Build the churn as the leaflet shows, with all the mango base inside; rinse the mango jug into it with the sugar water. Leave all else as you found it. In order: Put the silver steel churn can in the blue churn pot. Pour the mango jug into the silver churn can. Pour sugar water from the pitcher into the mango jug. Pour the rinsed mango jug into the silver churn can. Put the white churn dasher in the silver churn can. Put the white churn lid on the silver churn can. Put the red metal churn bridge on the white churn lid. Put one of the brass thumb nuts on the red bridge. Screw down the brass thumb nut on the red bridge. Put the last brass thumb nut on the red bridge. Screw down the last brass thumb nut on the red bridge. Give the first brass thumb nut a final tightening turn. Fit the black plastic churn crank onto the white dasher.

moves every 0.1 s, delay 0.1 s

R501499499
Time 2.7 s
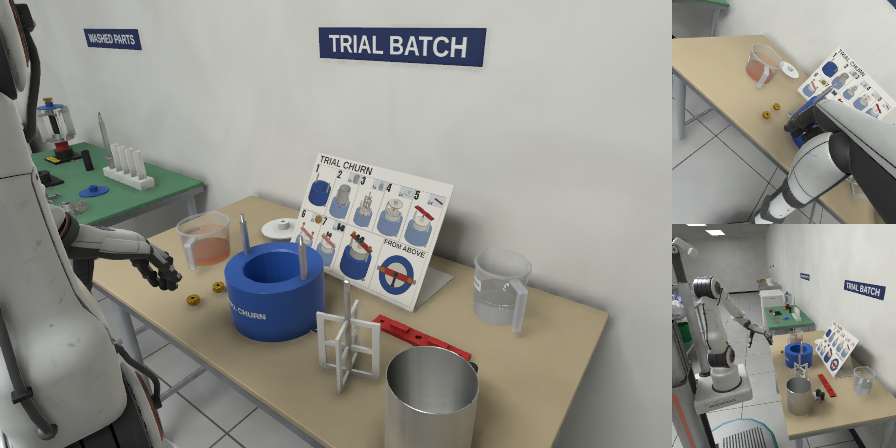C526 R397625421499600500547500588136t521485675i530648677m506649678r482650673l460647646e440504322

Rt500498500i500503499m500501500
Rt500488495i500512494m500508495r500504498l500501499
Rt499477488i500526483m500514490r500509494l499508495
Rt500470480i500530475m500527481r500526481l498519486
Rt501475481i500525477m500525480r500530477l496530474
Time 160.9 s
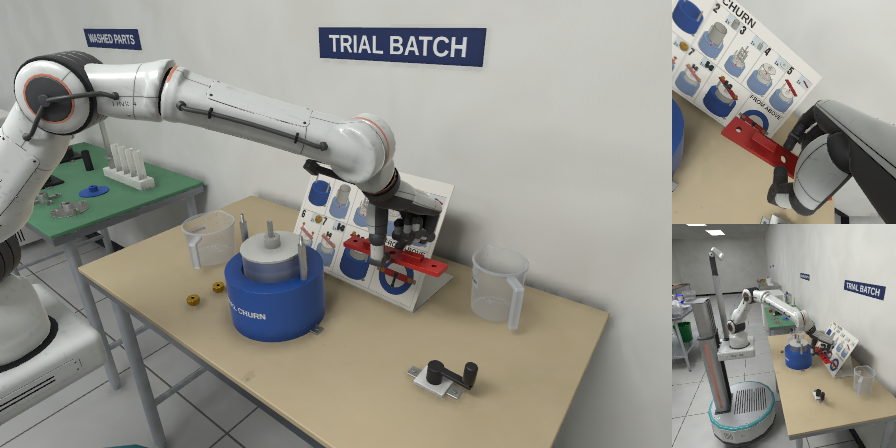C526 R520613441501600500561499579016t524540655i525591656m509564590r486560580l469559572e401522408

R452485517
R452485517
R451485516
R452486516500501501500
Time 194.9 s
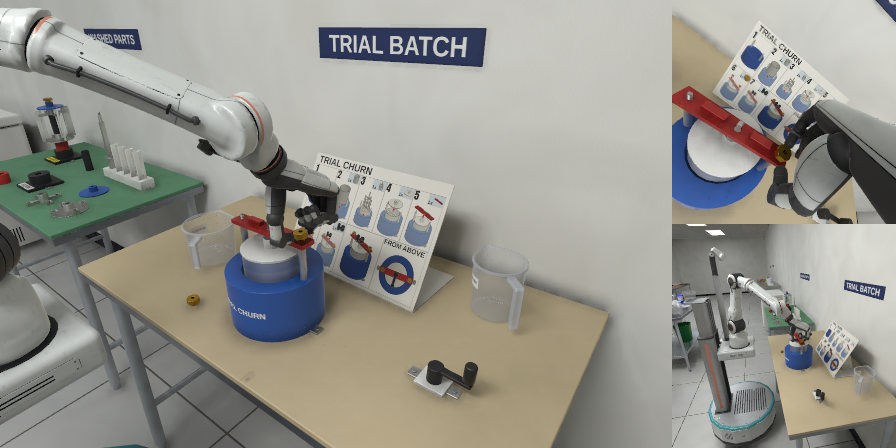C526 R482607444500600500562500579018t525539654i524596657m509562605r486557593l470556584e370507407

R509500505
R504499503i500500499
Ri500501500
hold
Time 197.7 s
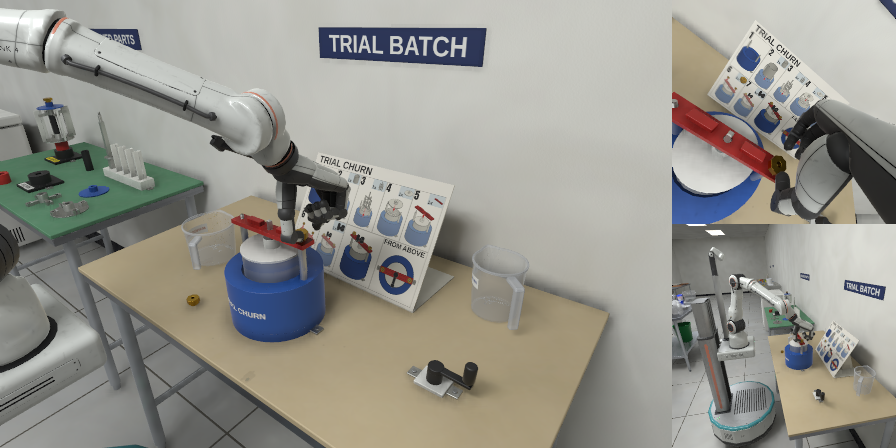C526 R482607451500600500561500579025t518532656i524594657m509562605r486557593l470556584e369507409

R486500499t507511498
R490500490t503507498
R494499486t499500500
R501499485t497497501
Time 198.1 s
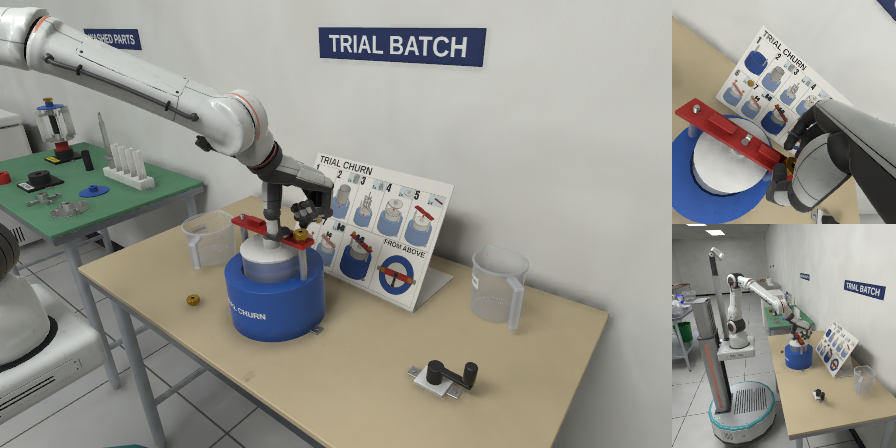C526 R476608450501600500562500579013t527543654i524594657m509562605r486557593l470556584e364506408

R508500486t497496501
R514500487
R516500489i500495499
R514500496i500494498
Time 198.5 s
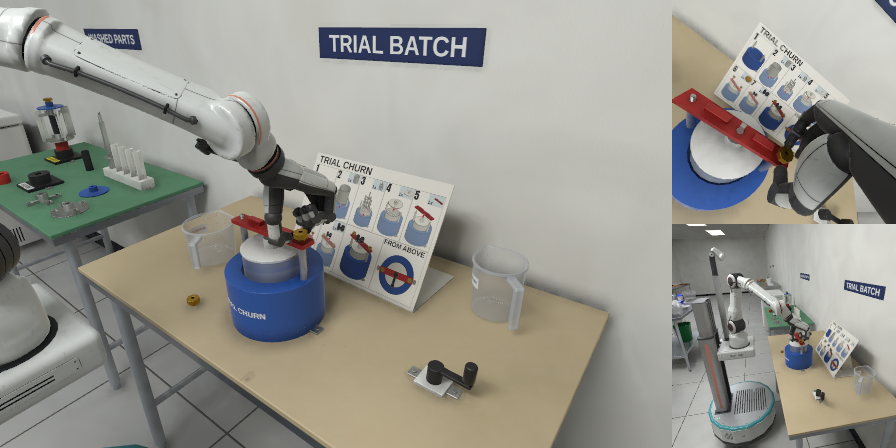C526 R481607445500600500562500579019t524540655i524597657m509562605r486557593l470556584e369507407

R512500504
R509499511i500499500
R505500514i500501500
R497499514
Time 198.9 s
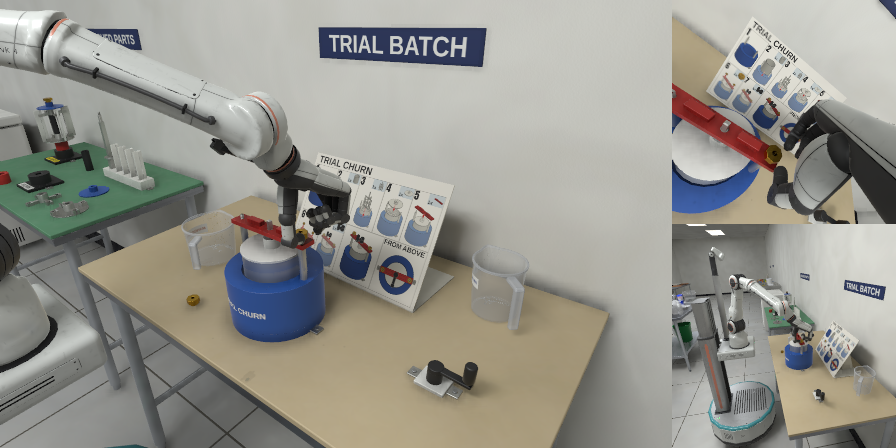C526 R486608447500600500562500579017t524539655i524593656m509562605r486557593l470556584e373508408

R490499514
R484500514
R481500512t507507499
R481500507t509509498
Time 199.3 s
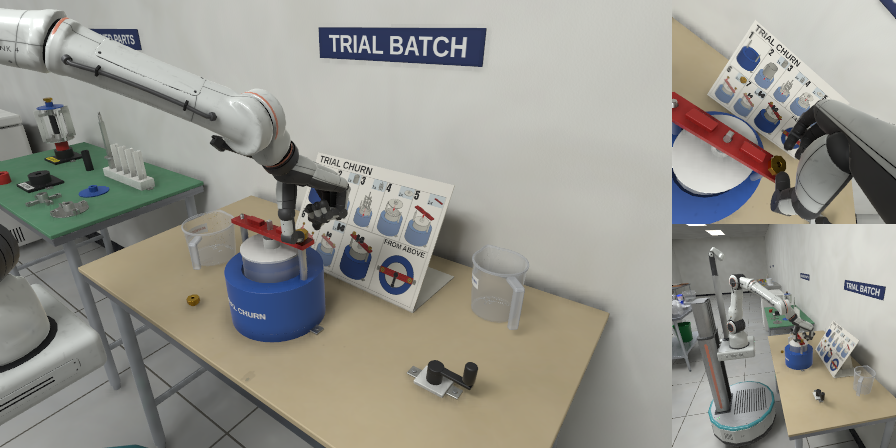C526 R482607450500600500561500579024t518532656i524594656m509562605r486557593l470556584e369507409

R486500499t507510497
R490500491t504507498
R494500486t499500500
R502499485t497497501
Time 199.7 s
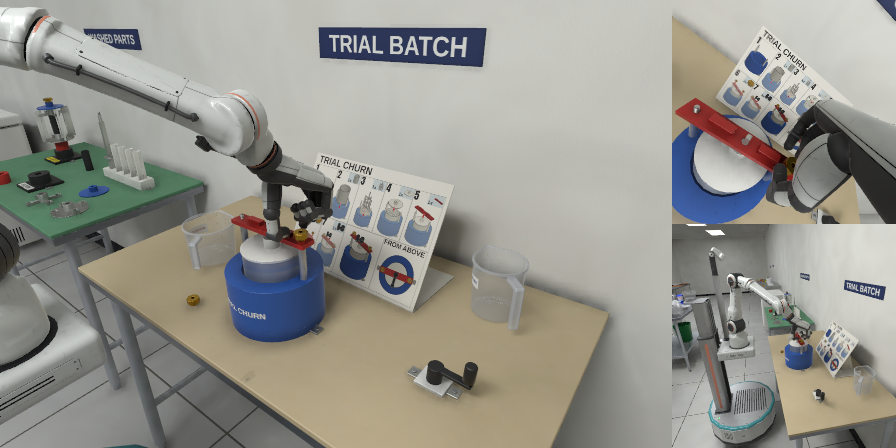C526 R476608450501600500562500579013t527543654i524594656m509562605r486557593l470556584e364506408

R508499486
R514500487i500498500
R516500489i500495499
R514500496i500494499
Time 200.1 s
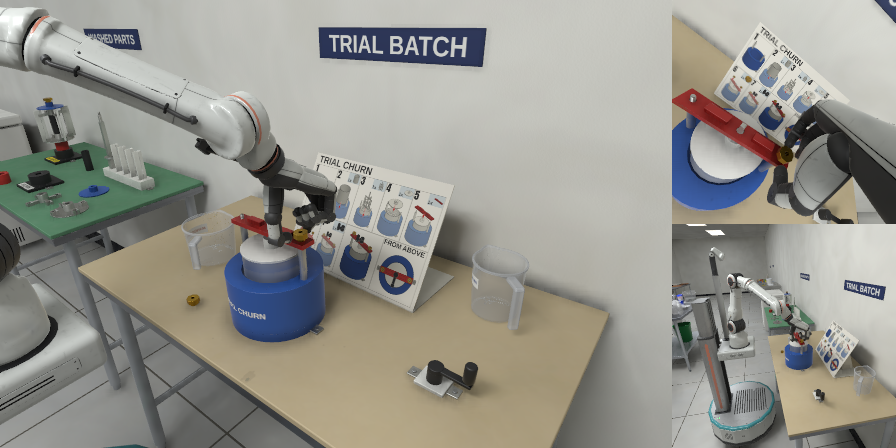C526 R481607445500600500562500579019t524540655i524597657m509562605r486557593l470556584e369507407

R512500504
R509499511i500499500
R504499514i500501500
R497499514
